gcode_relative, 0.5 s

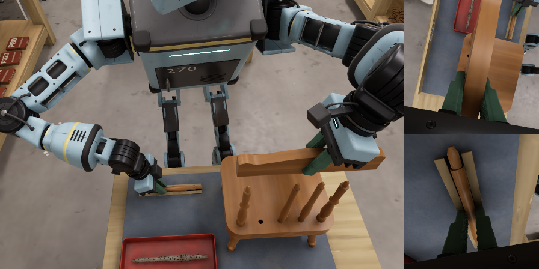R 385 -159 29, 3 38 -92, -100 9 0, 13. L 601 135 444, -3 -34 -94, -100 9 0, 20. Base. Camera 872 -94 921, -60 8 -79, 15 99 -1

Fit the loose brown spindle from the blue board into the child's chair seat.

T1 G91 G1 X0.3 Y0.1 Z18.3 A0.0 B0.0 C0.0 S0.0
T2 G91 G1 X0.0 Y0.0 Z0.0 A0.0 B0.0 C0.0 S0.3
